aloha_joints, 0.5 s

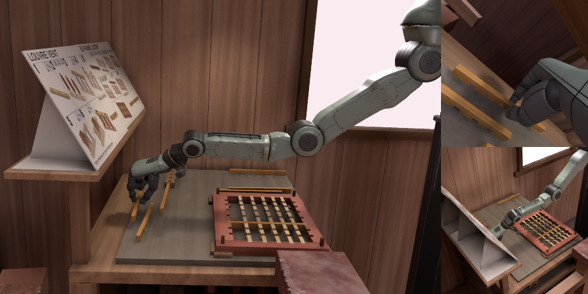R joints 1 47 44 -17 -43 8, 914 -55 63, 20 -21 -96, 97 -8 22, 0, tips 19 43 149, 21 69 151, 8 53 87, -13 48 77. Torso joints 602. Base. Camera 763 1267 592, -8 -96 -26, -100 7 5
[0.025, 0.823, 0.773, -0.296, -0.747, 0.143, 0.00, 0.019, 0.043, 0.149, 0.021, 0.069, 0.151, 0.008, 0.053, 0.087, -0.013, 0.048, 0.077, 0.602, 0.000, 0.000, 0.000]

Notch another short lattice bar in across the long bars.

[0.077, 0.592, 1.245, 0.053, -0.956, -0.307, 0.00, 0.019, 0.046, 0.148, 0.022, 0.066, 0.150, 0.008, 0.053, 0.086, -0.013, 0.048, 0.076, 0.602, 0.000, 0.000, 0.000]
